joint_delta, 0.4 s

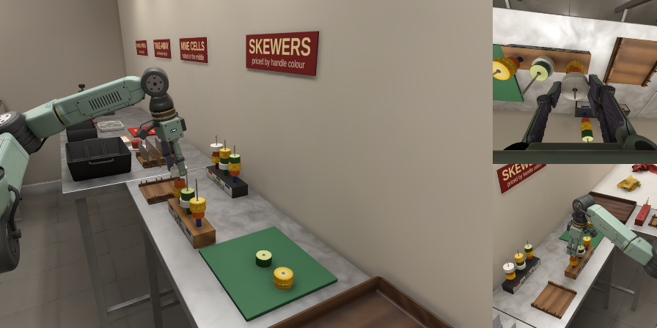R joints -86 101 69 102 79 98 159, 657 266 160, 18 1 -98, -3 100 0, 46. Torso joints 587. Camera 359 -573 489, 50 79 -35, 84 -54 0

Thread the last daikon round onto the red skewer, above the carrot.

R496480522518519483496494
